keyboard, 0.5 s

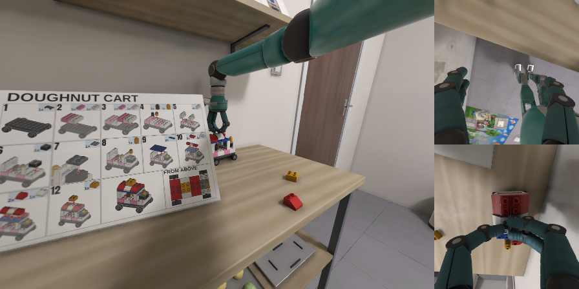R 2 116 594, 0 100 -2, -61 1 79, 3, tips 0 -11 129, 12 9 131, -12 8 131. L -390 17 -122, -1 100 0, 69 1 72, 126, tips 0 75 145, 12 -74 147, -12 -74 147. Base. Head -46 15. Camera 238, 0 27 96, 100 0 0

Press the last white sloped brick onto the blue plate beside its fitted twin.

R> f2 x3
